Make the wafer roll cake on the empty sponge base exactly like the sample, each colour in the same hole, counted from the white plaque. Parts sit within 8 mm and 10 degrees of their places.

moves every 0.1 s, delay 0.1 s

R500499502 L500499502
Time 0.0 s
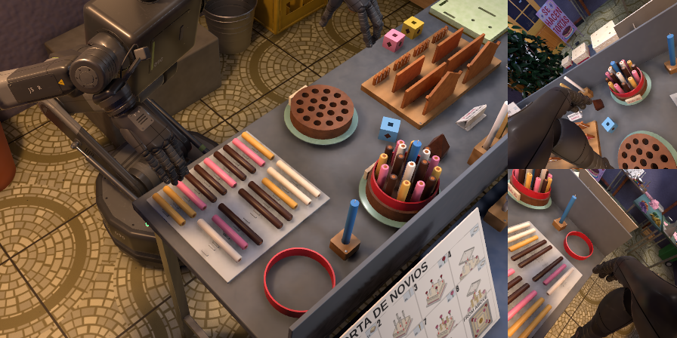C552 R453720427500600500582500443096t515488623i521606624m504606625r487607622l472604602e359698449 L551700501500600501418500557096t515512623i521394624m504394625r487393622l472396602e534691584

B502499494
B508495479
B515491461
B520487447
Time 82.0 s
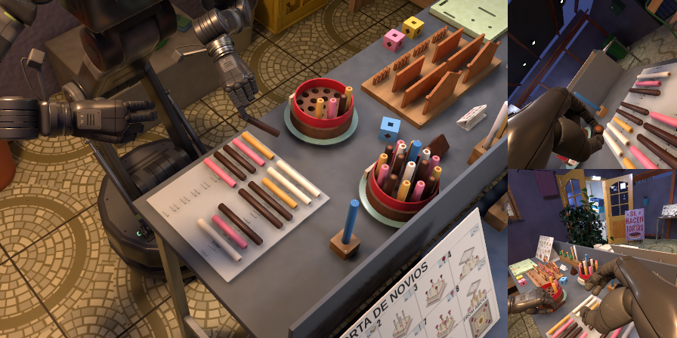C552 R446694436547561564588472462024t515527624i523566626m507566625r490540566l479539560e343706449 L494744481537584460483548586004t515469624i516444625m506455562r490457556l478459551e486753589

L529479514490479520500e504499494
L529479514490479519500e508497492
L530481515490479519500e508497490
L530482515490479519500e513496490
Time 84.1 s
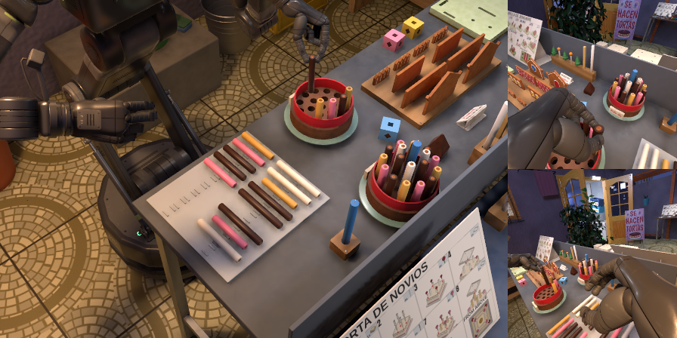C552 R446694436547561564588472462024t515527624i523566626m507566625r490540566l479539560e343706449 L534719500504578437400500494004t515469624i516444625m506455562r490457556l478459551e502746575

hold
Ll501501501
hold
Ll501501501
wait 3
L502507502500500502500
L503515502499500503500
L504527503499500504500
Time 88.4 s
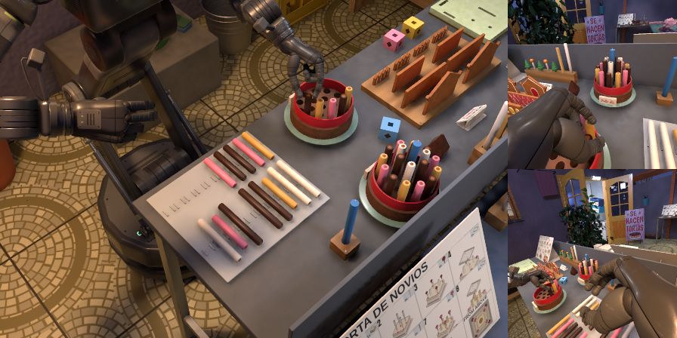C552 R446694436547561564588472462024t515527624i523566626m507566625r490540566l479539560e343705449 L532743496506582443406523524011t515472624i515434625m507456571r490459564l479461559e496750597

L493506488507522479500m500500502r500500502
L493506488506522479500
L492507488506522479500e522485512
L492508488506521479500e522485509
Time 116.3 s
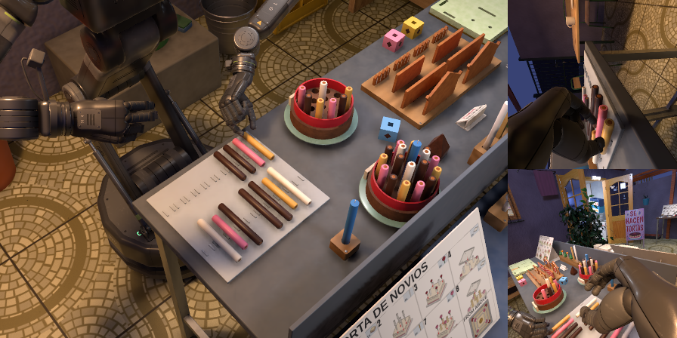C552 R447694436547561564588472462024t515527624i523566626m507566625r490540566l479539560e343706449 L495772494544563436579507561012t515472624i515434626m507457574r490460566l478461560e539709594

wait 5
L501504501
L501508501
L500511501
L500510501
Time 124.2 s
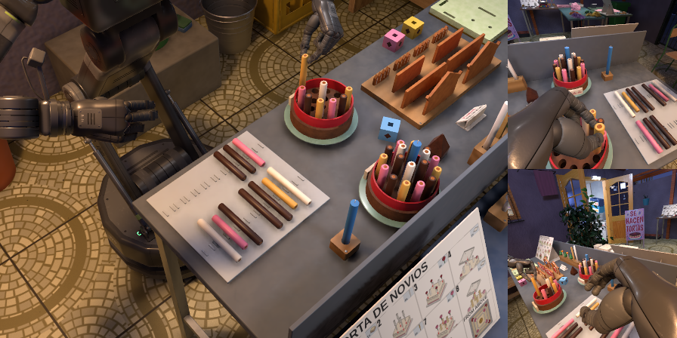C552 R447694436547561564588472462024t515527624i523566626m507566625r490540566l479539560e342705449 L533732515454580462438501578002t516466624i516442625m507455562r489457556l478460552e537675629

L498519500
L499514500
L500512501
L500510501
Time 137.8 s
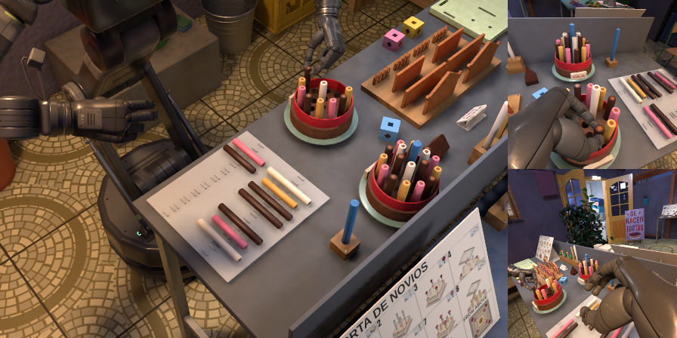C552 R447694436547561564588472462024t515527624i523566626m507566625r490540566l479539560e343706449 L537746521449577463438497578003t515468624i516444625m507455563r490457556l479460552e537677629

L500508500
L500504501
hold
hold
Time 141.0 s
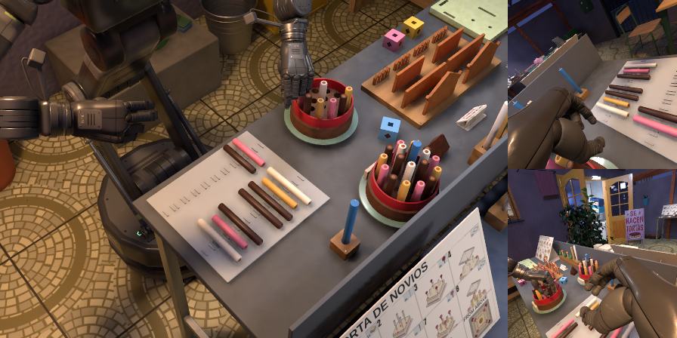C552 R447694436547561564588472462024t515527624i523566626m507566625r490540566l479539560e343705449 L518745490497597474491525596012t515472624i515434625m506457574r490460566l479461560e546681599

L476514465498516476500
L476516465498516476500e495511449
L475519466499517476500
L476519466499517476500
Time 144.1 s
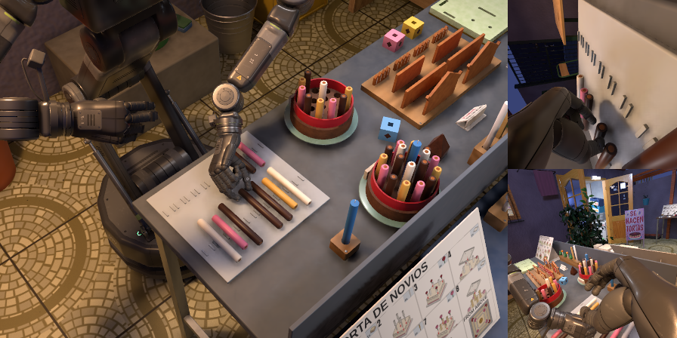C552 R447694436547561564588472462024t515527624i523566626m507566625r490540566l479539560e343705449 L492776447557563447571495571012t515472624i515434625m506457574r490460566l479461560e525701540

hold
hold
hold
hold
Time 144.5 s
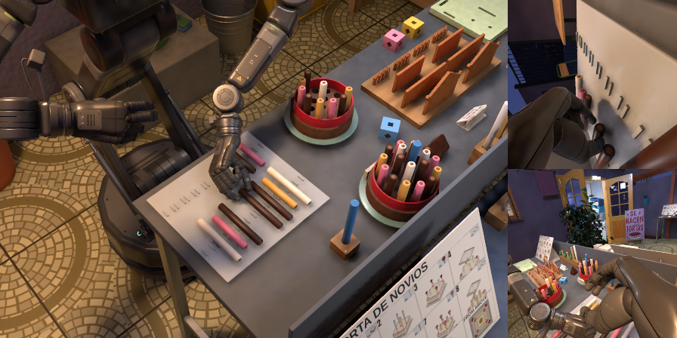C552 R447694436547561564588472462024t515527624i523566626m507566625r490540566l479539560e343705449 L492777447557563447571495570011t515472624i515434625m506457574r490460566l479461560e525702541

L500499500t500496500i500505500
hold
Li501506500
Lt500497500i501506500
Lt500501500i500503500
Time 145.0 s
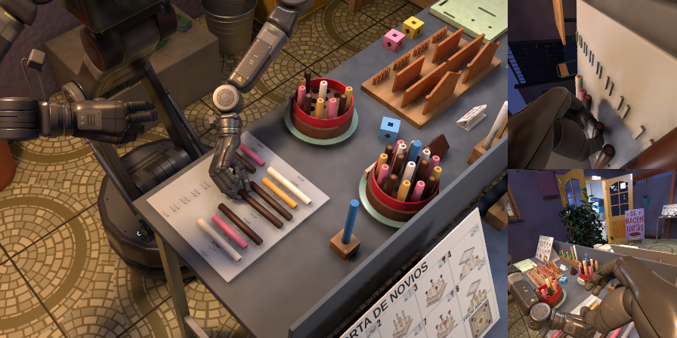C552 R447694436547561564588472462024t515527624i523566626m507566625r490540566l479539560e343705449 L492777447557563447571495570006t515469624i515438626m506457574r490460566l479461560e525702540

Lt500496499i500505498r500500499l500500499
Lt501492498i501508497m501500497r500500497l501500498
Lt501489497i501509497l501500497
Lt501488497i501509497m500500497r500500497l501499497
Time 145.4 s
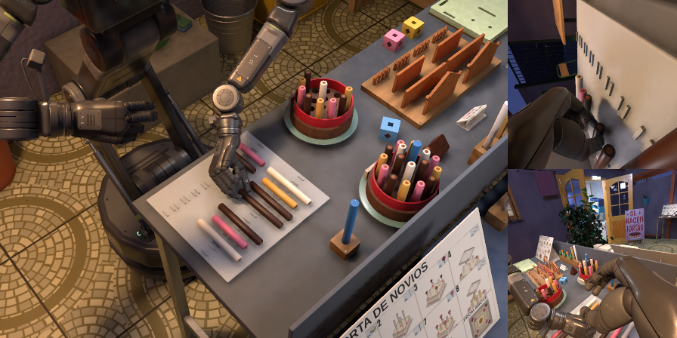C552 R447694436547561564588472462024t515527624i523566626m507566625r490540566l479539560e343705449 L492777447557563447571495570005t515469624i516442625m506457573r490460565l479461559e525702540

L501498501m500500497r500500497
L500491501i502509497m500500497r500500497l501499497
L501482502i502510497m500500497r500500497
L503474506499497503500t501490497m500500497r500500497l500500498e510483503
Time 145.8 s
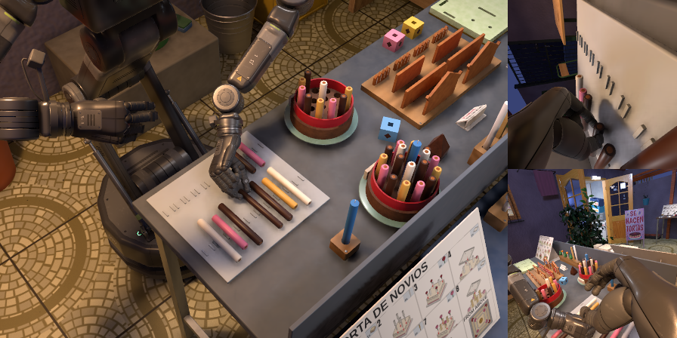C552 R447694436547561564588472462024t515527624i523566626m507566625r490540566l479539560e343705449 L493776447557563447571495570003t515467624i516442625m506456569r490460561l479460555e525701540

L507470510497493507500m500500497r500499497l500500498e514484510
L512464516496489512500m500500497l500500498
L515459520495486515500
L518455523494482518500t501490497m500499498r499499499l500499499
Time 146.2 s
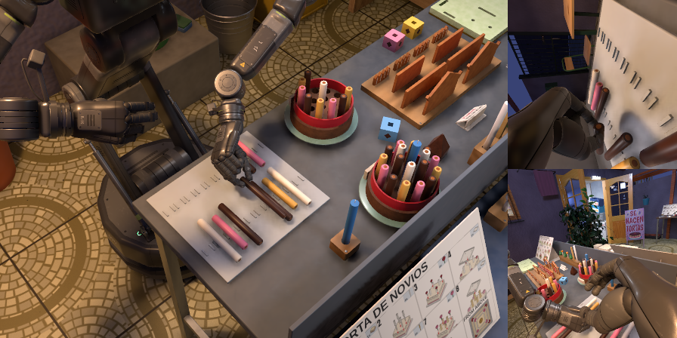C552 R447694436547561564588472462024t515527624i523566626m507566625r490540566l479539560e343706449 L495765450556566450565503576002t516467624i516442625m507456566r490460558l479460553e530695544

L519454525493480520500
L520453526492479521500e519493537
L521455527492479522500m500499499r500499499l500499499e517492537
L521455527492479522500e514492536
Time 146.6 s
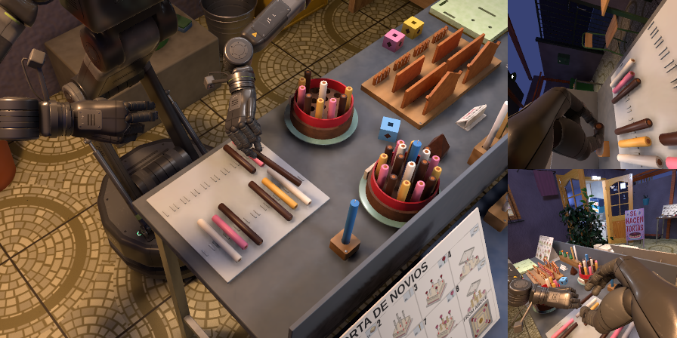C552 R447694436547561564588472462024t515527624i523566626m507566625r490540566l479539560e343706449 L501749459549576457542523588002t516466624i516442625m507455564r490459557l478459552e539693558

L521458527493480522500e512493536
L520459527493480521500e510493534
L521460528493479522500e508493533
L521461528493479522500e506493532
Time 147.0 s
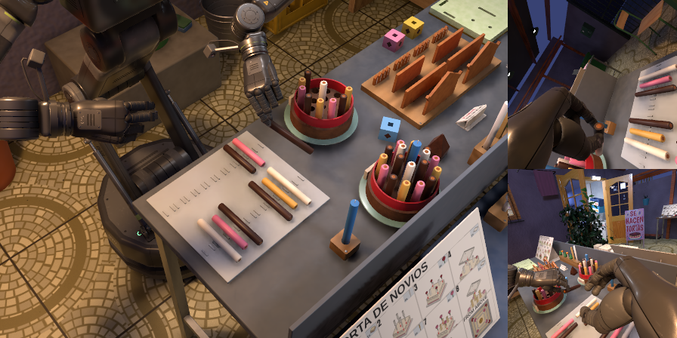C552 R447694436547561564588472462024t515527624i523566626m507566625r490540566l479539560e343706449 L509733469536585461507540592003t516466624i516442625m507455563r490458556l478458551e544690572

L521463528493479522500e505492531
L521466528492479521500e504492531
L521468528492479521500e503491530
L522470529493479522500
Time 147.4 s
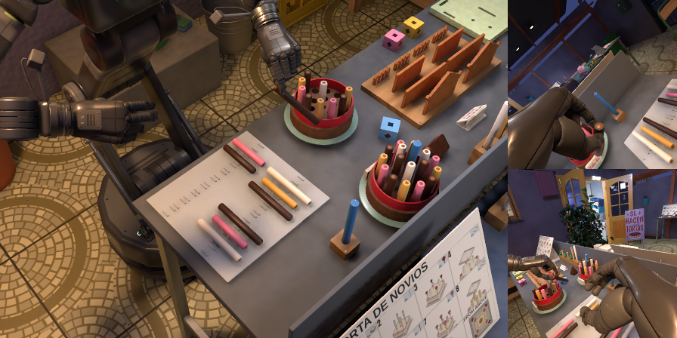C552 R447694436547561564588472462024t515527624i523566626m507566625r490540566l479539560e343706449 L516719480521589460470545584003t516466624i516442625m507455563r490458556l478458551e546687584

L522472529493479522500
L522475529493479522500
L521478528493479521500
L521483528493480522500
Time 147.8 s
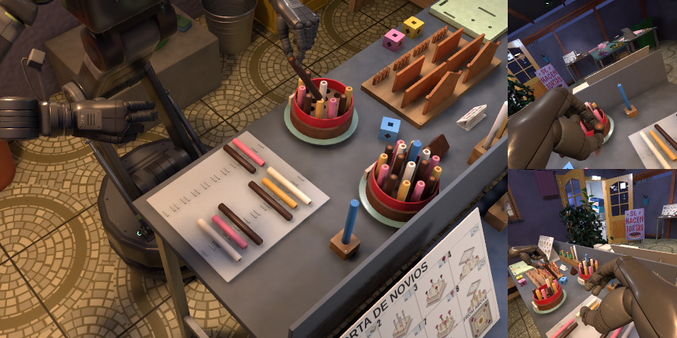C552 R447694436547561564588472462024t515527624i523566626m507566625r490540566l479539560e343706449 L524709490507589455436538566003t516466624i516442625m507455563r490458556l478458551e546684596

L521486529493480522500
L521489529493480522500e493491531
L520491528493480521500
L518494525494481519500
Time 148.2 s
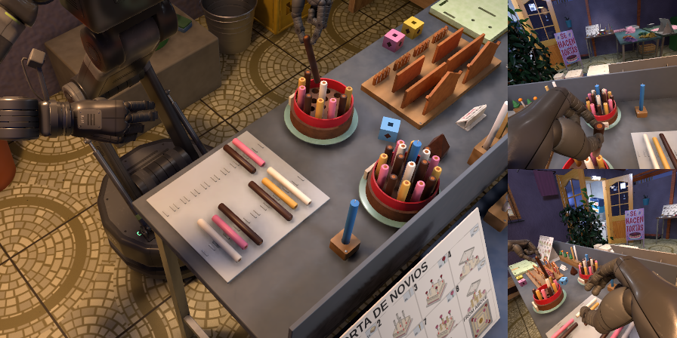C552 R447694436547561564588472462024t515527624i523566626m507566625r490540566l479539560e343706449 L532703501494585447412521543003t516466624i516442625m507455563r490458556l478458551e544682609

L515499522495484516500
L510505515496489511500
L507510509498494507500
L503509504
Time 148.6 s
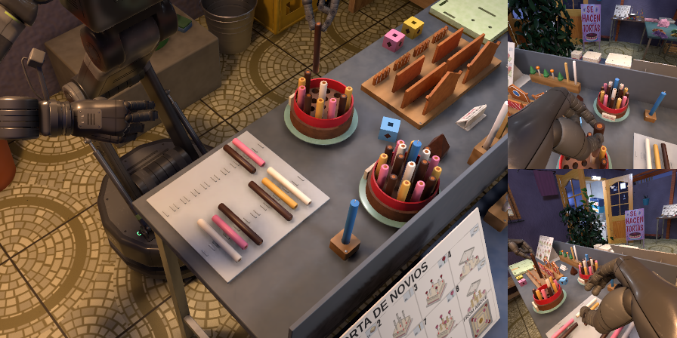C552 R447694436547561564588472462024t515527624i523566626m507566625r490540566l479539560e343706449 L537702509489578439402503522003t516466624i516442625m507455563r490458556l478458551e542680618

L502504502500499501500
hold
hold
hold
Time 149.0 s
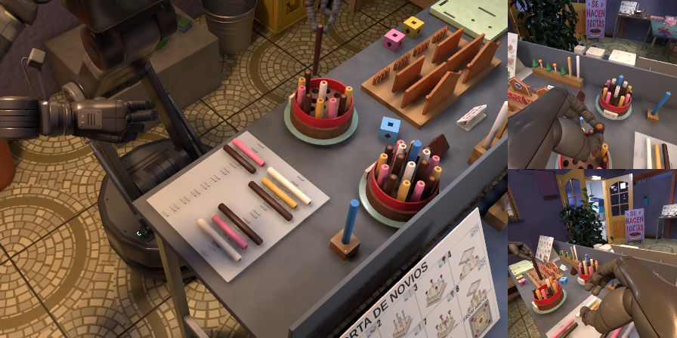C552 R447694436547561564588472462024t515527624i523566626m507566625r490540566l479539560e343706449 L538704509488578438402500520003t516466624i516442625m507455563r490458556l478458551e541680619

hold
L500500499
hold
hold
L500499500
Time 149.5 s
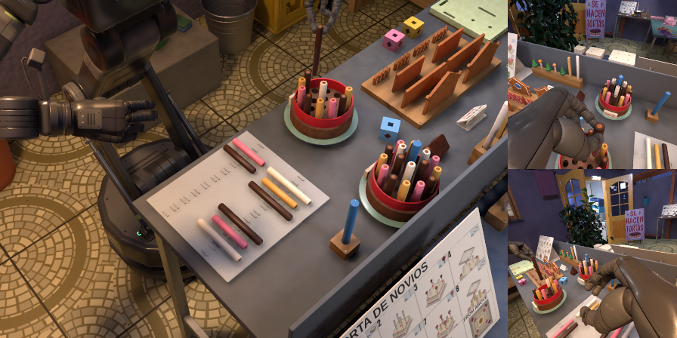C552 R447694436547561564588472462024t515527624i523566626m507566625r490540566l479539560e343706449 L538704509488578438402500520003t516466624i516442625m507455563r490458556l478458551e541681619

hold
hold
Lt502490497r500499500l501501501
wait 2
Lt501490497l501501501
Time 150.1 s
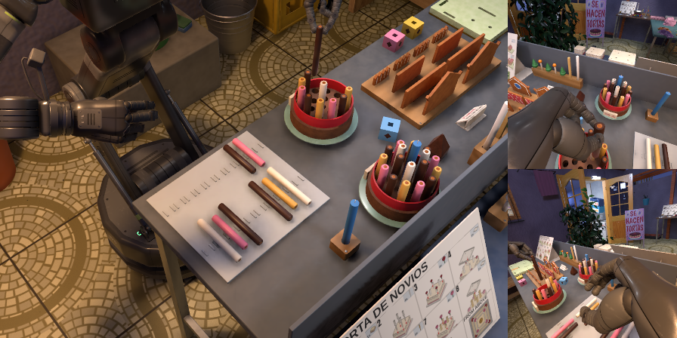C552 R447694436547561564588472462024t515527624i523566626m507566625r490540566l479539560e343705449 L538704509488578438402500520003t516466624i516442625m507455563r490457556l479459552e541681619

hold
Ll501501501
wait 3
L500507501501500499500
L500515502501500498500
L501526502502500498500
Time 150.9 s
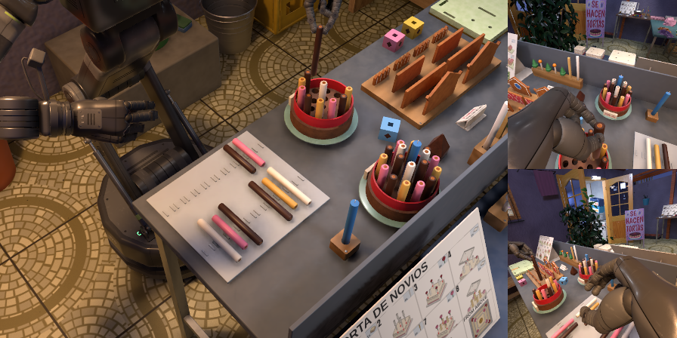C552 R447694436547561564588472462024t515527624i523566626m507566625r490540566l479539560e343705449 L538705509488578438402500520003t517466624i516442625m507455563r490457557l479460552e541681619

L501533502501500498500
L501540501501500498500
L500542501
L500539501
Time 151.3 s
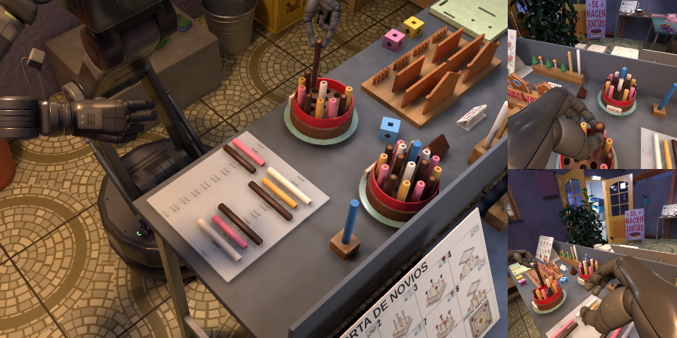C552 R447694436547561564588472462024t515527624i523566626m507566625r490540566l479539560e343705449 L538717510490579440402503520003t517466624i516442625m507455563r490457557l479460552e540685620

L500533501e499507501
L500525500
L500519500
L500514500
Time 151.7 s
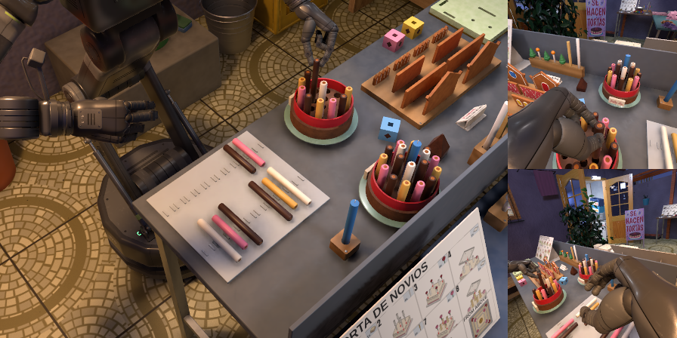C552 R447694436547561564588472462024t515527624i523566626m507566625r490540566l479539560e343706449 L538731510491579440402503520003t517466624i516442625m507455563r490457557l479460552e540688620

L500512500
L500510500
L500509501
L500511501
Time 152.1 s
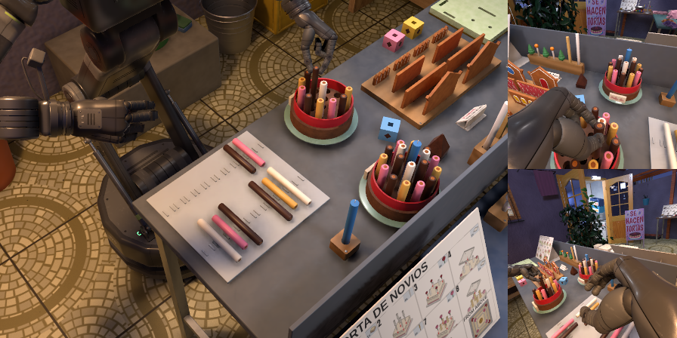C552 R447694436547561564588472462024t515527624i523566626m507566625r490540566l479539560e343706449 L538736510490580440402503520003t517466624i516442625m507455563r490457557l479460552e540690619

L500513500
L500515500
L501513500
L500509501
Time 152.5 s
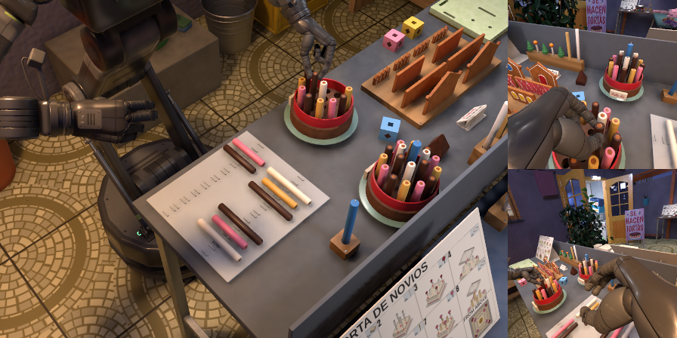C552 R447694436547561564588472462024t515527624i523566626m507566625r490540566l479539560e343706449 L538740510491579440402503520003t517466624i516442625m507455563r490457557l479460552e539692619

hold
hold
hold
L500498500t501492498i501507498l500501501
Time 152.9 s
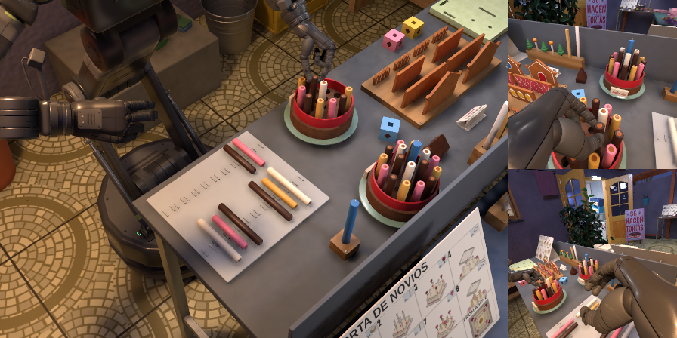C552 R447694436547561564588472462024t515527624i523566626m507566625r490540566l479539560e343706449 L538743510491580440402503520003t517466624i516442625m507455563r490457557l479460552e539693619

L501498500t500497499i500502499l500500501
Lt500501500i500499500l500499500
Lt500502500i500499500l500499500
Lt500502500i500499500
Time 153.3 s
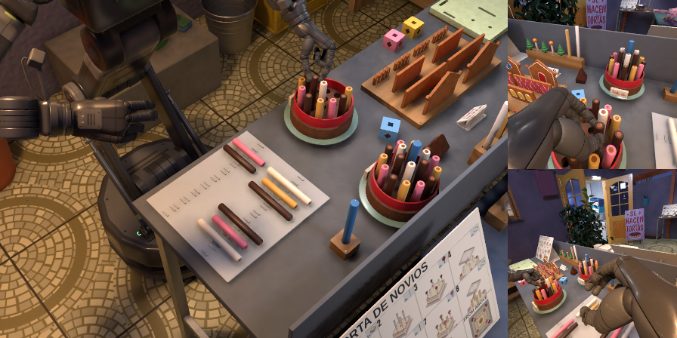C552 R447694436547561564588472462024t515527624i523566626m507566625r490540566l479539560e343706449 L539743510491580440402503520005t517468624i516441626m507455563r490457556l479460553e539693619

L500498500t500502500i500498500
L500490500t500503500i499496500
L499483500
L496481496501502498500i499496500m500502503r500502503l501501502
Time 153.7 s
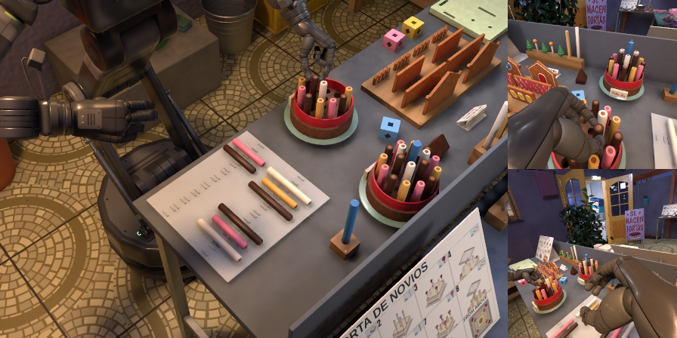C552 R447694436547561564588472462024t515527624i523566626m507566625r490540566l479539560e343706449 L538741510490579440402503520009t516470624i516438626m507455563r490457556l478460553e539693619

L492486491502505495500t499500500m500501504r500503504l501501504
L485493481504510490500t499500500m500501507r500502506l500501503
L480499475505514486500m500500504r500501505
L474505468506517482500r500500504l500500502e507514461
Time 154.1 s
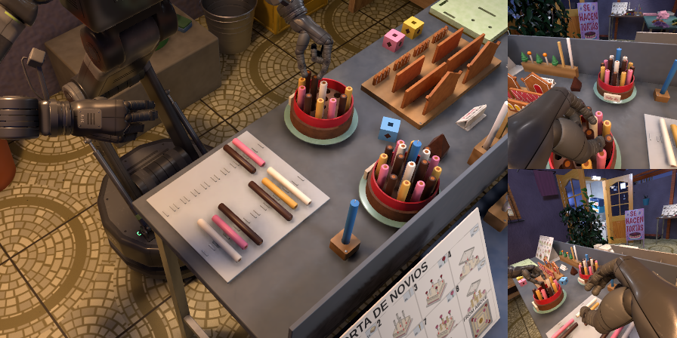C552 R447694436547561564588472462024t515527624i523566626m507566625r490540566l479539560e343706449 L536736507492581443404509526011t516471624i515435626m507456567r490460561l479461556e541693615

L471508465507519480500m500500502r500499503e506514456
L469509462507520479500r500500502e504514452
L468511461508521478500m500500502r500500502l501500502e502514451
L468511462508521478500m499500502e500511451
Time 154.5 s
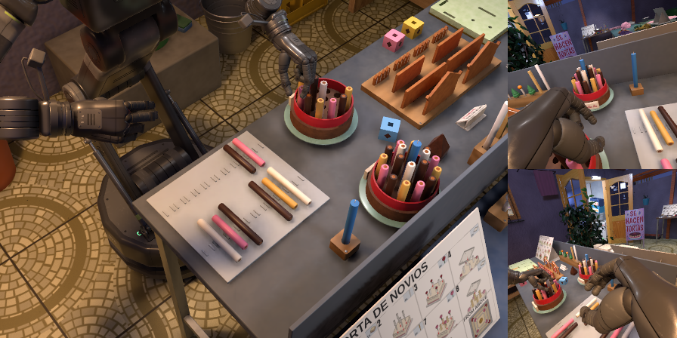C552 R447694436547561564588472462024t515527624i523566626m507566625r490540566l479539560e342705449 L524740492502588452421530553011t516471624i515435626m507456571r490460565l478461558e543698599

L468512462508522478500m499500502e497509451
L468512463507521479500m500500502e495506452
L468513463507521479500m500500502e493503452
L467514463507521478500e490501451
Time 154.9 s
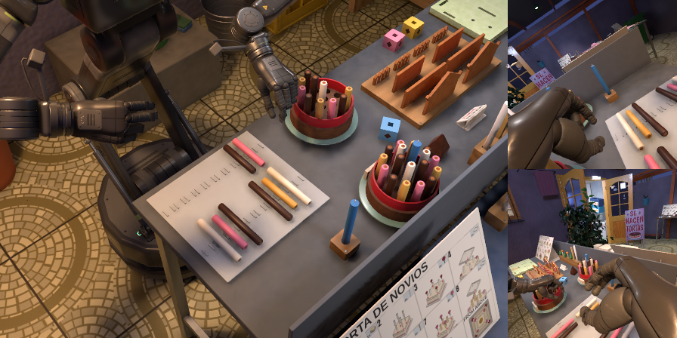C552 R447694436547561564588472462024t515527624i523566626m507566625r490540566l479539560e343706449 L512745477515590459450543575011t516471624i515435626m506457573r490460566l479461559e542702581

L468515463508521478500e488499452
L468515464508521479500e486497453
L468515465507521479500e484495454
L468516465507522479500e482492454
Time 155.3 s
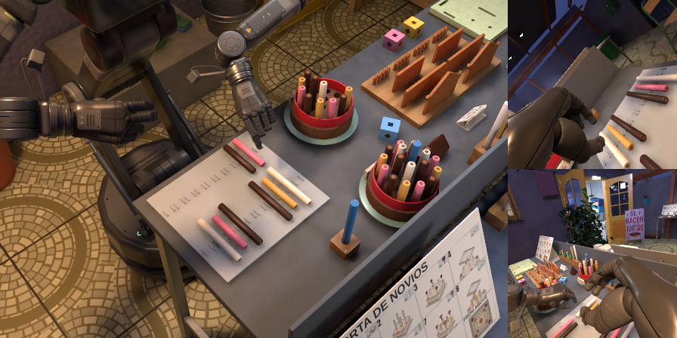C552 R447694436547561564588472462024t515527624i523566626m507566625r490540566l479539560e342705449 L500751463530587462486544589011t516471624i515435626m506457574r490460566l479461559e537702562

L468517464507522478500
L469517465508521479500
L468518465508521479500
L469518466507521479500e469489457
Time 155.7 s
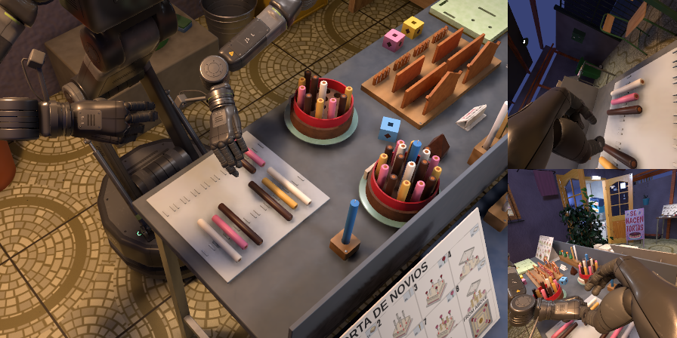C552 R447694436547561564588472462024t515527624i523566626m507566625r490540566l479539560e343706449 L488758449544580460524533592011t516471624i515435626m506457574r490460566l479461559e529699544

L469519466507521479500
L470519467507521479500e463495463
L471518468507520480500e463508472
L474517472506518482500e466517481
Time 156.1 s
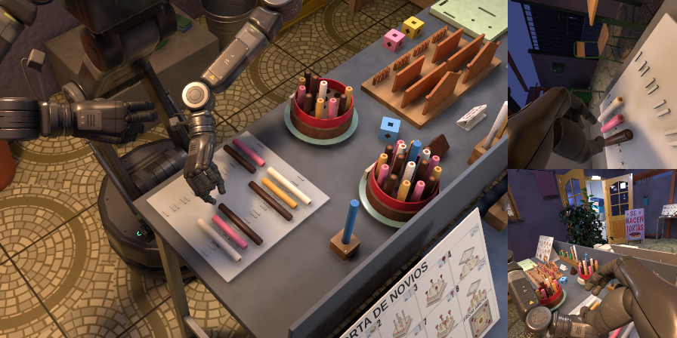C552 R447694436547561564588472462024t515527624i523566626m507566625r490540566l479539560e343706449 L478764437553572455551515584011t516471624i515435626m506457574r490460566l479461559e516696529

L478516476505515486500e469520487
L485514484504510490500e476516492
L490511490502506494500e482513495
L495507497501503497500
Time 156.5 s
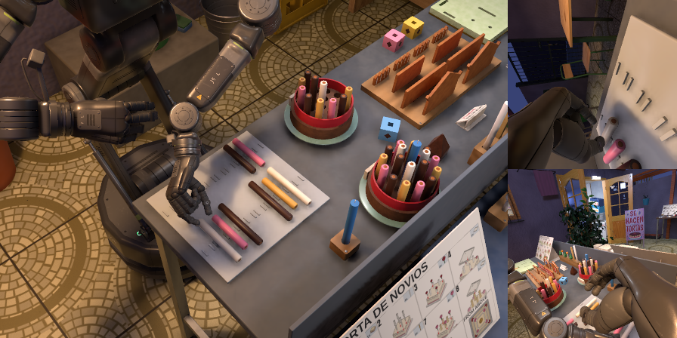C552 R447694436547561564588472462024t515527624i523566626m507566625r490540566l479539560e343705449 L469771426558563448569496572011t516471624i515435626m506457574r490460566l479461559e504702523

hold
hold
hold
hold
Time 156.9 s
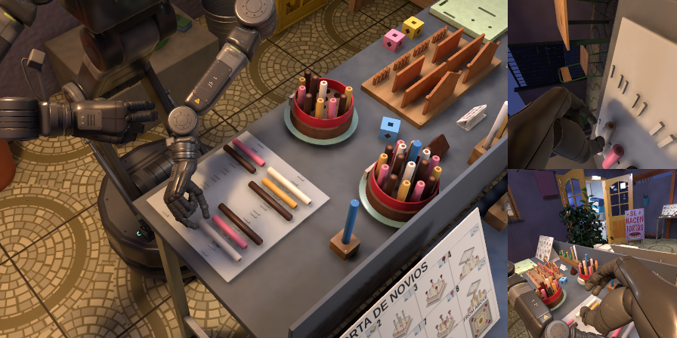C552 R447694436547561564588472462024t515527624i523566626m507566625r490540566l479539560e343705449 L468772425558563448570494571011t516471624i515435626m506457574r490460566l479461559e502704522

hold
hold
L501498502
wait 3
L500503502
